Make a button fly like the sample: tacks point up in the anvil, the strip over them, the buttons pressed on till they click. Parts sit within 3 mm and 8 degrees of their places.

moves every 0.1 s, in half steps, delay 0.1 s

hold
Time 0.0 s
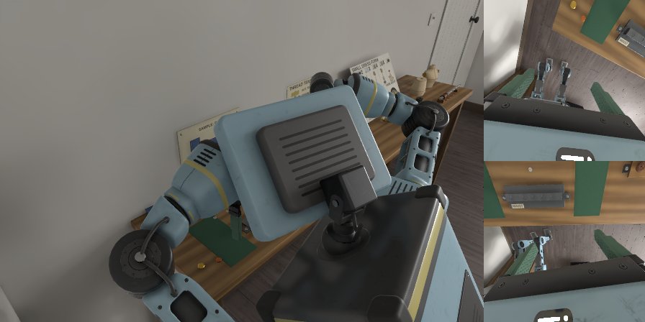C532 R558644491500600500555500584110e630610472 L506639400500600500555500584110e461609342

Le496514505
Le496530518
Le497538522
Le498544525
hold
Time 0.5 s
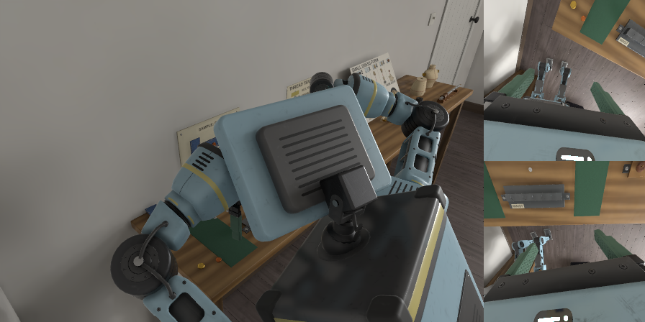C532 R558644491500600500555500584110e630610472 L506639400500600500555499584110e461614345

hold
hold
hold
B500499500
B502496499
B503492498
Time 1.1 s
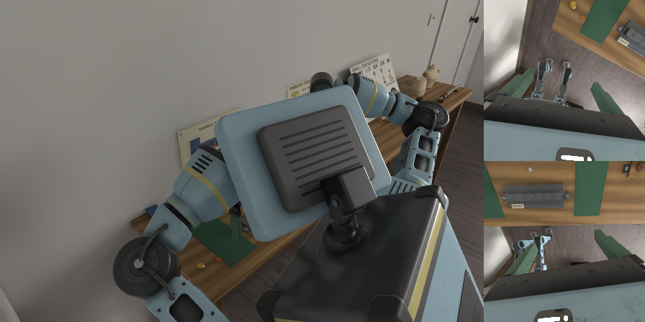C532 R558644491500600500555500584110e630610472 L506639400500600501555499584110e461618347

B505487498
B506483497
B508480496
B509477496
B510474495
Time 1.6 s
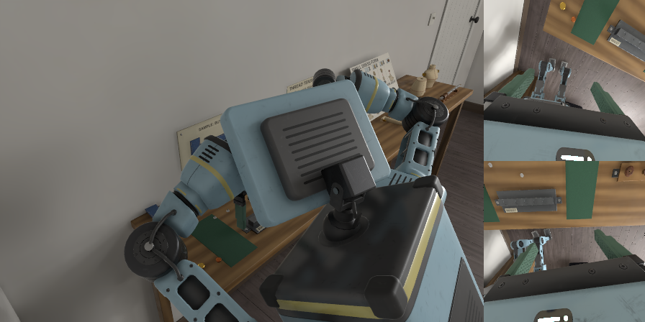C532 R562644500500600500556500583110e633610480 L509639410500600501556499583110e462618356

B511471494
B512469494
B512467494
B513465494
B514463493
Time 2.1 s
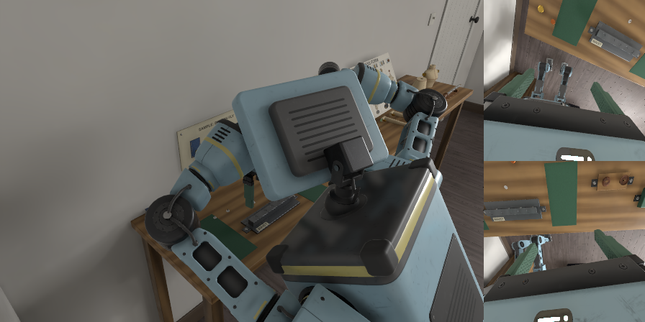C532 R569644518500600500558500582110e640610496 L515639430500600501557499582110e467618376

B514462493
B514463493
B514463493
B514464493
B513464493
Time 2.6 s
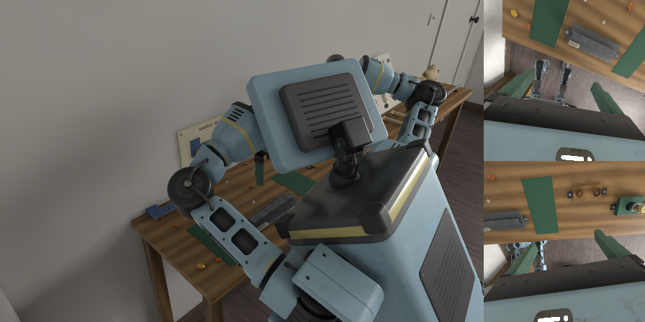C532 R579644540500600500560500580110e649610515 L522639453500600500560499580110e473618400

B512466493
B512468494
B512470495
B510473495
B509476495
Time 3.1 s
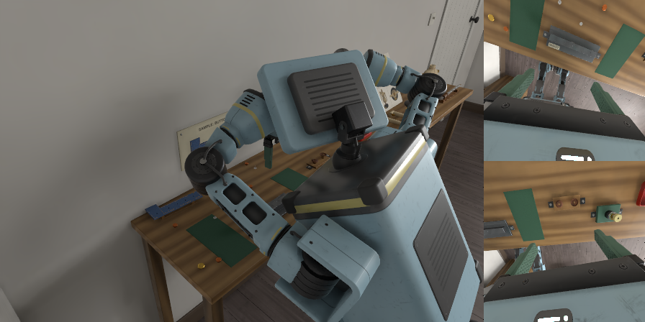C532 R588644559500600500562500579110e658610533 L529639473500600500562499579110e479618422

B508479496
B507483497
B505486497
B503490498
B502494499
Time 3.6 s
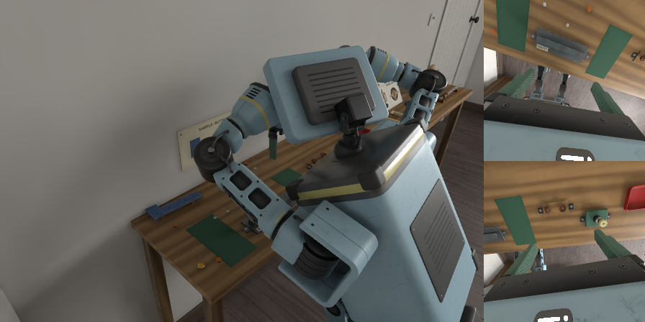C532 R594644569500600500563500578110e663610543 L534640485500600500563500578110e482618435

hold
hold
hold
hold
hold
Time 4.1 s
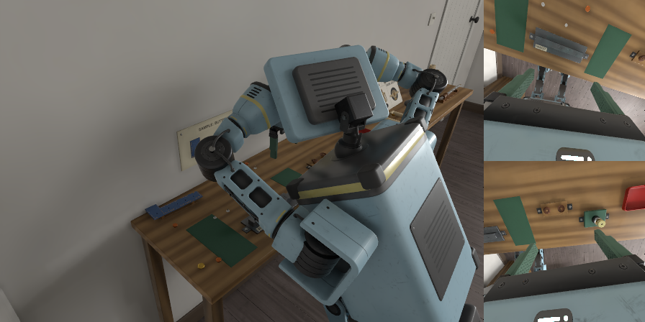C532 R594644570500600500563500578110e664610544 L534639485500600500563499578110e483618436

hold
hold
R500500500500500500460 L487508496e488494484
R500500500500500500460 L470516490500500500460e476488465
R500500500500500500460 L446528485500502500460e463484444
R500500500500500500460 L427540479500504500460e455482425
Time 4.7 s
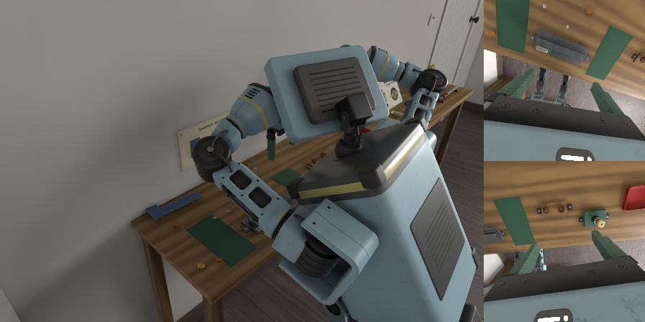C532 R594644570500600500563500578094e664610544 L531641484500600500563499578103e480617433

R500500500500500500460 L416548475500504500460e457484419
R498500499500500500460 L412550474500504500460e457508425
R500500500500500500470 L412550474500504500470e458532436
R500500500 L412550474
L412550474500502500500
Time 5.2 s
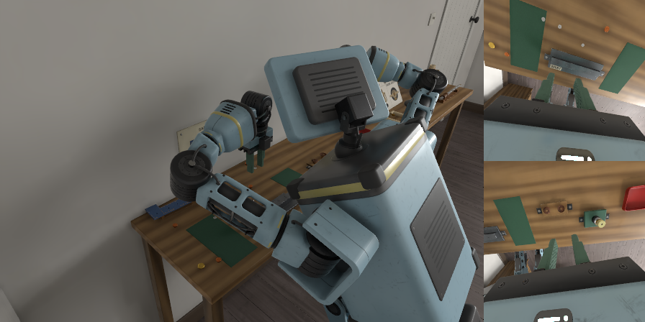C532 R594644570499600500563500578022e664610544 L508654478500600501566499575031e469617413

L412552474500504500500
L412552474500504500500
L412550474
L412550474498502499500
L413550476500504500500e489524455
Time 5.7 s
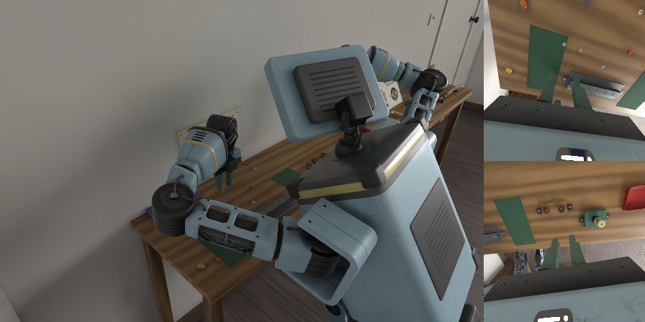C532 R594644570500600500563500578020e664610544 L483668471501600501568499574030e461629397

L415548477500504500500
L421544477499504502500
L441536481
L461522490
L482508496
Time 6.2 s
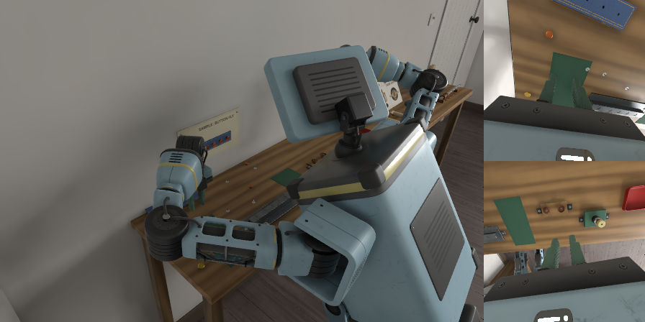C532 R594644570500600500563500578020e664610544 L462681464501600500570499571030e459636387

L496502499500500500500
R500500500
hold
L500500500
R500502500
R502506501497504501500
R504510501497506503500
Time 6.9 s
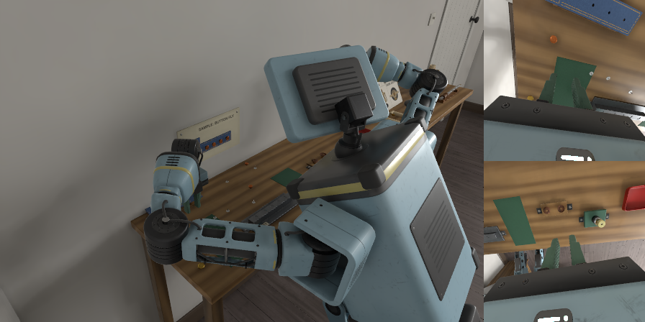C532 R594644570500600500563500578020e664610544 L459682464500600500570499571030e459637387

R506514500494510506500
R508520501491512508500e516524501
R506528500489516507500e516528501
R505532497487518508500e515540505
R501538496484518512500e517552507
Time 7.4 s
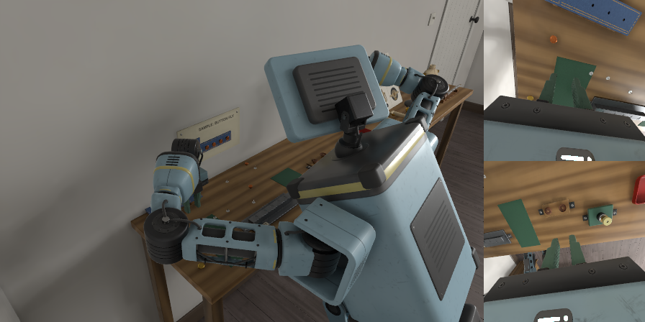C532 R596649570494600494571509570020e668616545 L460682464500600500570499571030e459637387

R495544496484518512500e514556509
R488548492480520510500e506564513
R480552489478520510500e500568515
R469554484477516512500e492576518
R459552476475514511500e483576522
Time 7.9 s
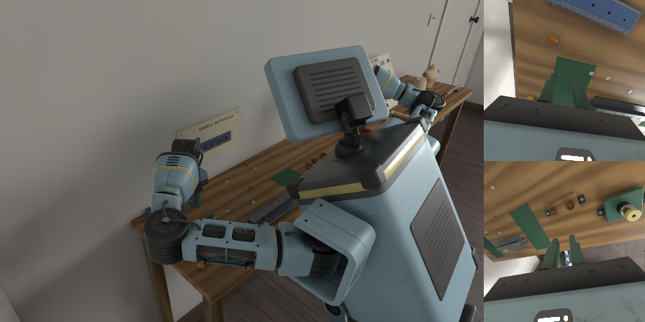C532 R594661569481596478580528553020e670633548 L459682464501600500570499571030e459637387

R445552470474512508500e472574522
R434550464475508507500e457578524
R422542460477504505500e443574526
R419542459481500500500e428566527
R413536457485496500500e418558526
